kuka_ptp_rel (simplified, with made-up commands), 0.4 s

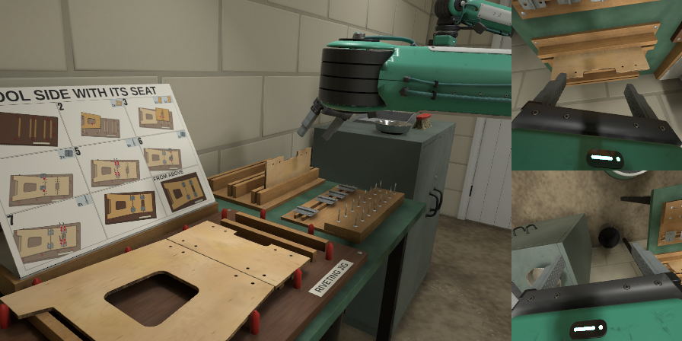R joints 142 64 -118 115 -63 99 -132, 458 -345 320, 0 0 -100, 0 100 0, 110. L joints 91 29 -88 104 59 -85 59, 663 80 167, 54 3 -84, 23 96 18, 96. Torso joints 579. Base. Camera 218 972 338, 56 -78 -27, -81 -59 4

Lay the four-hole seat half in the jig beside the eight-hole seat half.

R: PTP_REL {A1 0.30, A2 -0.12, A3 -0.36, A4 -0.04, A5 0.11, A6 -0.13, A7 -0.07}
L: PTP_REL {A1 -2.22, A2 -6.05, A3 -0.17, A4 0.22, A5 -11.46, A6 -0.55, A7 18.62}
